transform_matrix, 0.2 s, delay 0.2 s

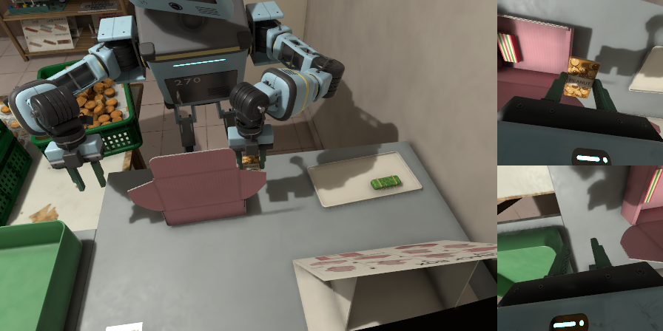R 579 -316 184, 26 1 -96, -3 100 0, 40. L 567 92 140, 7 -1 -100, 11 99 0, 49. Base. Camera 1128 -11 808, -64 11 -76, 20 98 -2
right matrix: -0.964 -0.033 0.262 0.579 -0.031 0.999 0.012 -0.316 -0.262 0.003 -0.965 0.184; gripper: 0.040
left matrix: -0.991 0.114 0.068 0.567 0.113 0.993 -0.009 0.092 -0.069 -0.001 -0.998 0.140; gripper: 0.049
base: 0.000 0.000 0.000

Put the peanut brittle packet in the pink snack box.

right matrix: -0.964 -0.033 0.263 0.579 -0.031 0.999 0.012 -0.315 -0.263 0.004 -0.965 0.184
left matrix: -0.995 0.062 0.074 0.563 0.062 0.998 -0.004 -0.008 -0.074 0.001 -0.997 0.139; gripper: 0.048
